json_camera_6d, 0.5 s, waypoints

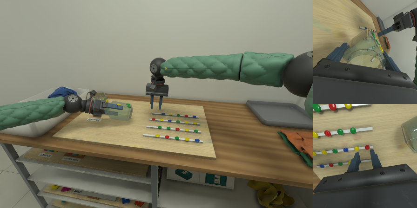R -3 14 753, -7 90 43, -100 -8 1, 31. L -202 36 739, 89 18 42, 45 -32 -83, 100. Camera 1264, 0 -89 -45
{"right": {"position": [-0.003, 0.014, 0.753], "rotation": [-0.041, 0.431, -0.901, -0.997, -0.083, 0.006], "gripper": 0.031}, "left": {"position": [-0.202, 0.036, 0.739], "rotation": [0.012, -0.930, 0.367, 0.451, -0.323, -0.832], "gripper": 0.100}}

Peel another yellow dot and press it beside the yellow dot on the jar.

{"right": {"position": [0.029, 0.081, 0.791], "rotation": [-0.171, 0.440, -0.881, -0.985, -0.046, 0.168], "gripper": 0.031}, "left": {"position": [-0.201, 0.036, 0.740], "rotation": [0.015, -0.928, 0.372, 0.453, -0.325, -0.830], "gripper": 0.090}}
